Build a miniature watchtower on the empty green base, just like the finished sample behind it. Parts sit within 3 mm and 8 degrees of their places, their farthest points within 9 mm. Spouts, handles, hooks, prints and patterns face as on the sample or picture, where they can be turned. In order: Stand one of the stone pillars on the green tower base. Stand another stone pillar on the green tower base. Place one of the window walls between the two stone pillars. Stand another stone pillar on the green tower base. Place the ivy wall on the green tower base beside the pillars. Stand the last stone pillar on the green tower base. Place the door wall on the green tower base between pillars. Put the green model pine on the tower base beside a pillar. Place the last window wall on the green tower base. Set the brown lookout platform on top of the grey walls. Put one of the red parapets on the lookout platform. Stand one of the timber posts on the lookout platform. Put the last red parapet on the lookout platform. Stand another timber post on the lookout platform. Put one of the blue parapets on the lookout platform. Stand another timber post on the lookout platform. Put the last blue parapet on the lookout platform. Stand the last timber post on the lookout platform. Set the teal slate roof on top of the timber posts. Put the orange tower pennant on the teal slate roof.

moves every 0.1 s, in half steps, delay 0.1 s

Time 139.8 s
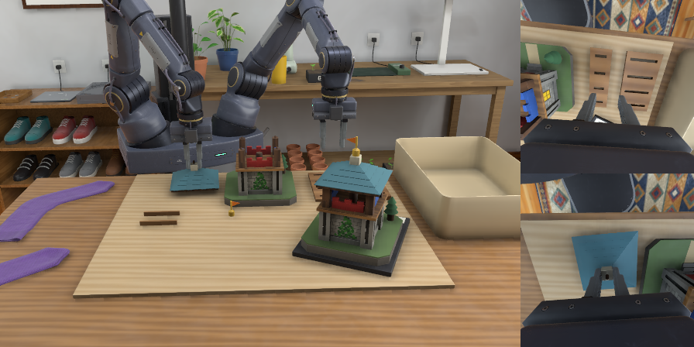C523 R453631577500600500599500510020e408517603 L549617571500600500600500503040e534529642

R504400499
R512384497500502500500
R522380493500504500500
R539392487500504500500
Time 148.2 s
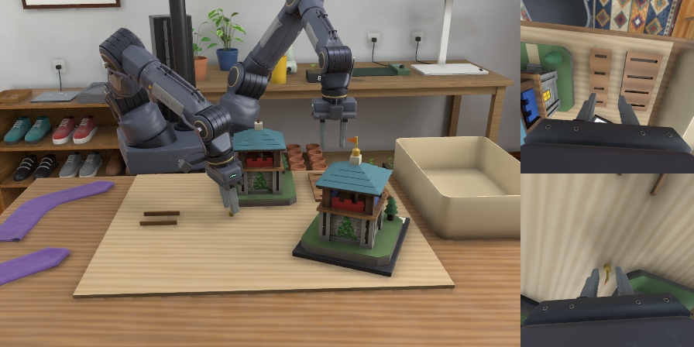C523 R482643530515599509451499587030e416551566 L549617571500600500600500503040e534529642

R498510501
hold
hold
hold
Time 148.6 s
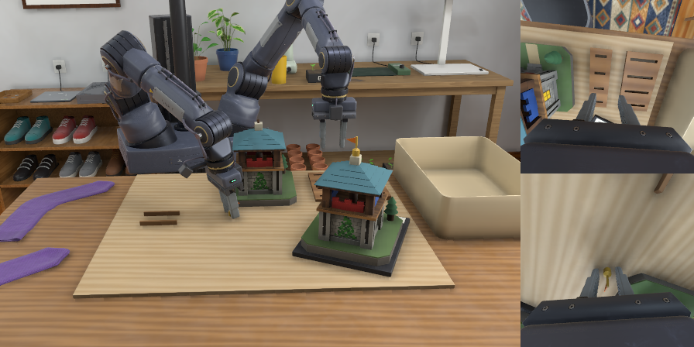C523 R482645530515599509451499587030e416552565 L549617571500600500600500503040e534529642

hold
hold
hold
R501500502
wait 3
R497502502499500498470
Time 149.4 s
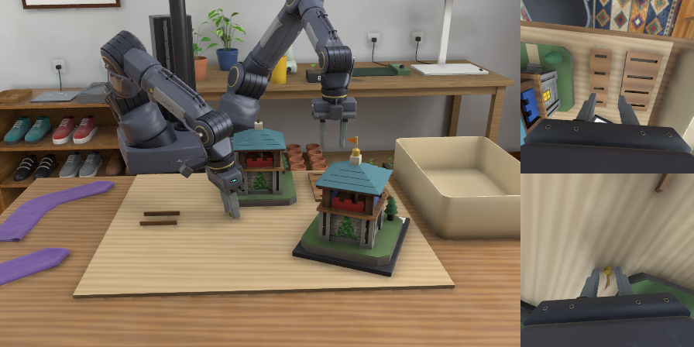C523 R482645530515598509451500587030e417552565 L549617571500600500600500503040e534529642

hold
R498500501
hold
hold
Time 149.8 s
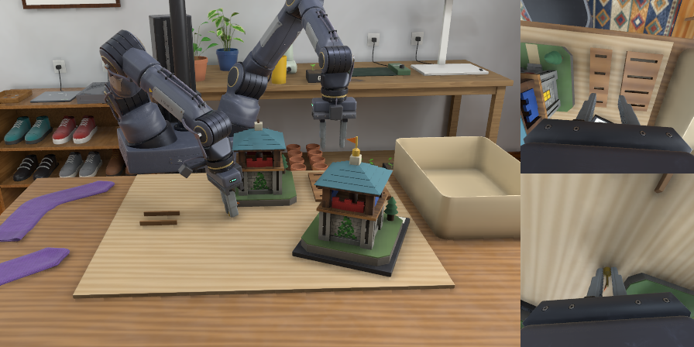C523 R482645530515598508451500587014e416552565 L549617571500600500600500503040e534529642

hold
R498496501
R498488501
R498472501
R498454501
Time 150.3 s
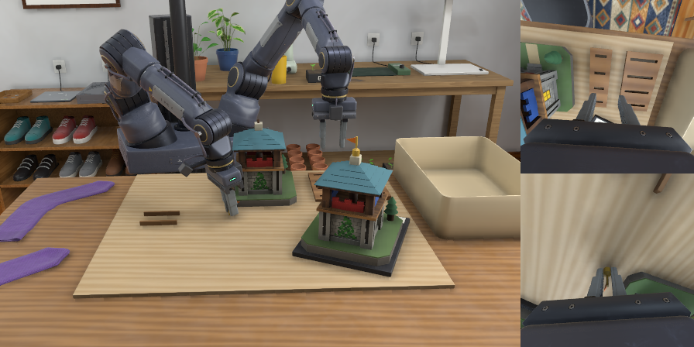C523 R482644530516598508451500587014e416551566 L549617571500600500600500503040e534529642

R498436501501516502500
R501424502501546502500
R501422502500568500500
R502428503500578500500
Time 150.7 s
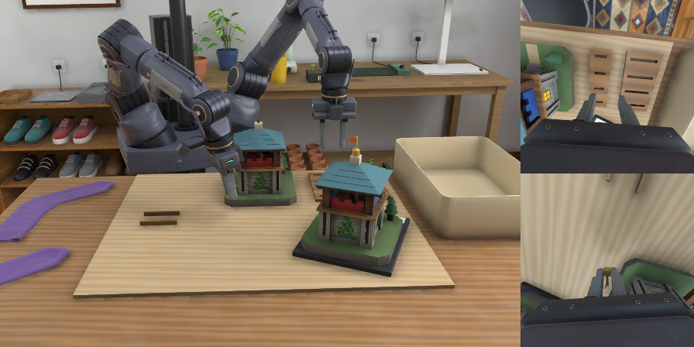C523 R482631530516599506465500594014e415544570 L549617571500600500600500503040e534529642

R503438505500578500500
R503442505500580500500
R503448508500578500500
R503450508500578500500
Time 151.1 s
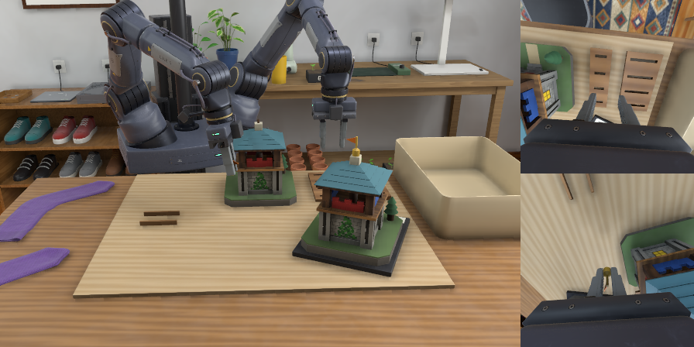C523 R483616531517598496523500597014e415534579 L549617571500600500600500503040e534529642

R505452511500578500500
R504454514500578500500
R505456516500580500500
R506458517500578500500
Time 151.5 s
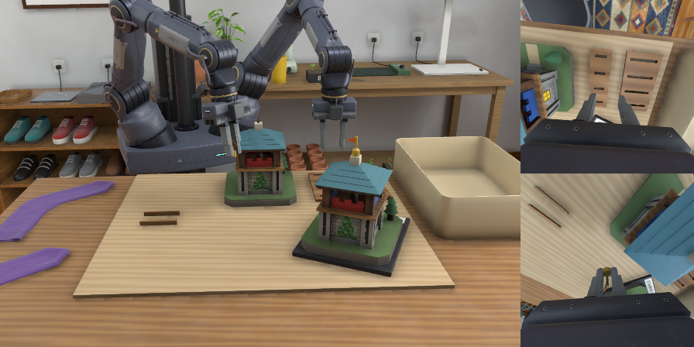C523 R485605533512598487574500568014e419528589 L549617571500600500600500503040e534529642

R508462523500578500500
R510462527500580500500
R512466530500578500500
R513470535500578500500
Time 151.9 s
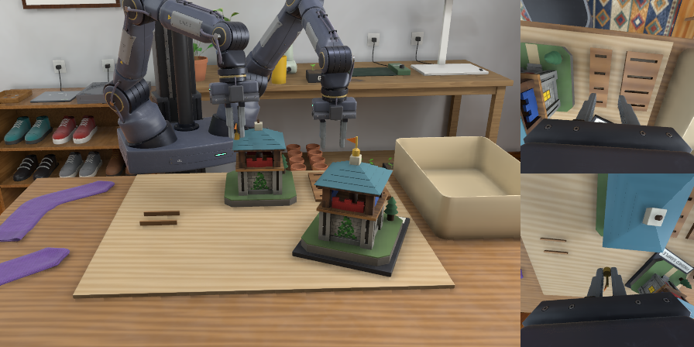C523 R487596537502598483599500514014e426525597 L549617571500600500600500503040e534529642

R516474540500580500500
R518476543500580500500
R522480548500578500500
R525478553500580500500
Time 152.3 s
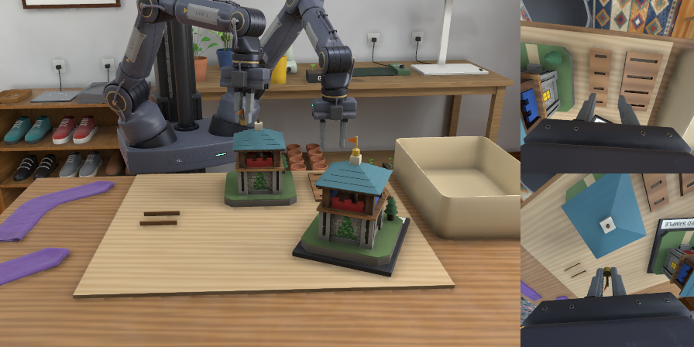C523 R491590545492598484590500457014e434526603 L549617571500600500600500503040e534529642

R524480556500574500500
R525484557500568500500
R521494546500554500500
R512506530500536500500
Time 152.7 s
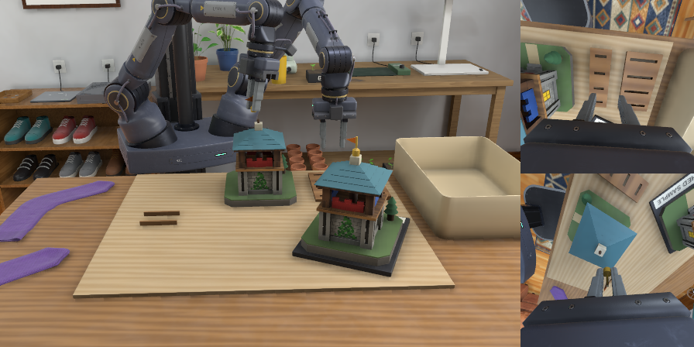C523 R497585557485598491553500415014e442529609 L549617571500600500600500503040e534529642

R504512517500520500500
R500512507499510498500
hold
R497504502
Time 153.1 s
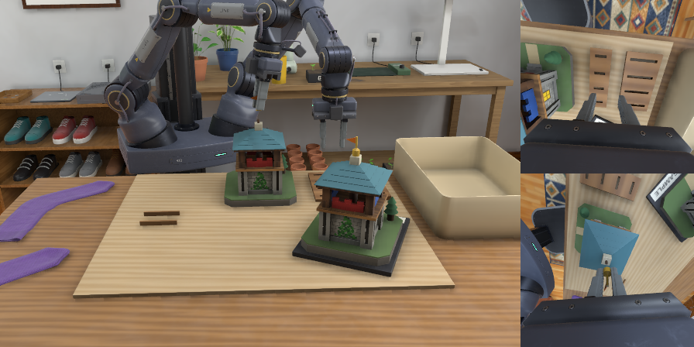C523 R499586561483598493536500407014e445530610 L549617571500600500600500503040e534529642

R497504502
hold
hold
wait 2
R496502501
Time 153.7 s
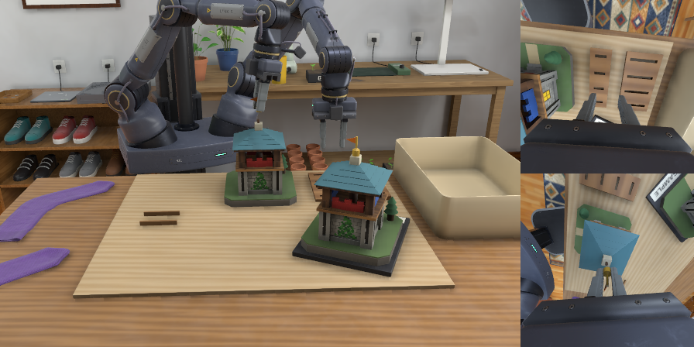C523 R499587561484598493536500407014e444529611 L549617571500600500600500503040e534529642

hold
R496502501
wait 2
R494518502
R492534503501500502500
R495532503
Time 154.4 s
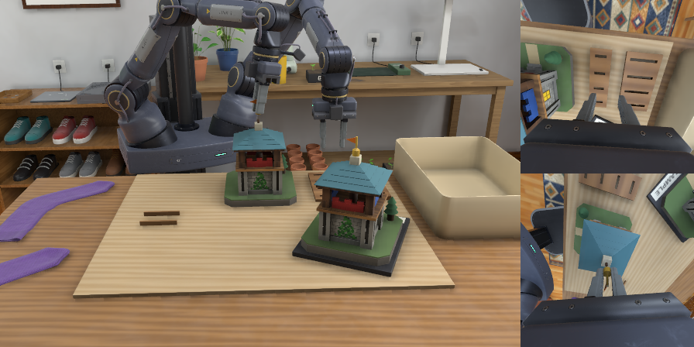C523 R499590561484598493536500407014e444529611 L549617571500600500600500503040e534529642

R497522502
R497516502
R497516502
R496516501
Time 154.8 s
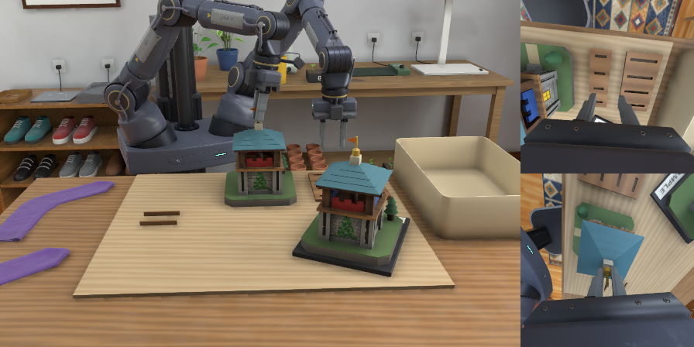C523 R499594561483598494536500407014e445530611 L549617571500600500600500503040e534529642

R496512501
hold
hold
R497506502
R497504502
R497502502
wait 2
R496502501500500500527
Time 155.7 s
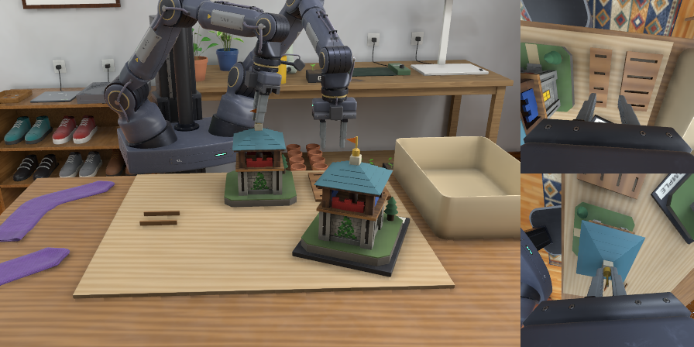C523 R499595561483598494536500407014e445530611 L549617571500600500600500503040e534529642

hold
hold
hold
hold
hold
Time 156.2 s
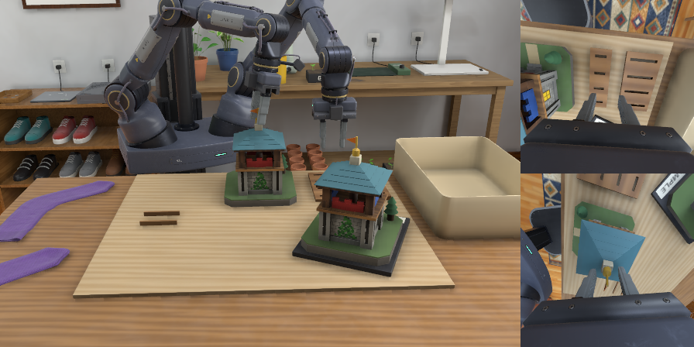C523 R498595561483598494536500407041e445530611 L549617571500600500600500503040e534529642

R497494502
R497484502
R498468501
R498454501
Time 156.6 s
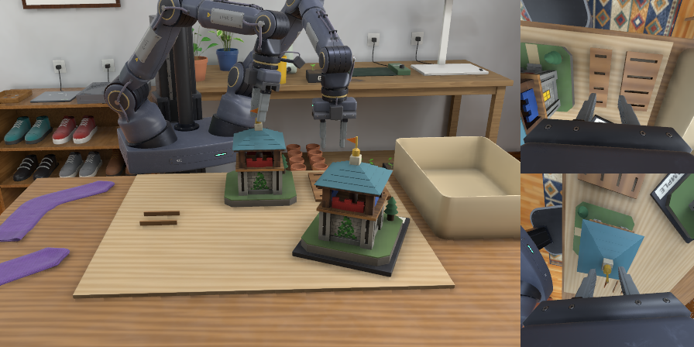C523 R498592561483598494536500407041e445530611 L549617571500600500600500503040e534529642

R489454498
R471468492
R448490482
R421508470
